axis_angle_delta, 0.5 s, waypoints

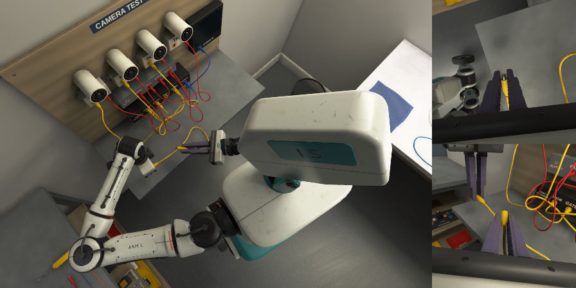R 367 161 126, 54 78 -33, 82 -57 0, 13. L 373 322 97, 0 1 -100, 99 11 0, 13. Base. Camera 53 242 1038, 27 -21 -94, -51 -86 4

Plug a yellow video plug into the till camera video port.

right position: 5.7 -10.2 -3.3; rotation: -0.01 0.02 -1.00 26.0; gripper: 0.0
left position: 1.7 -8.6 2.8; rotation: -0.01 0.00 -1.00 32.3; gripper: 0.0
base: 0.0 0.0 0.0
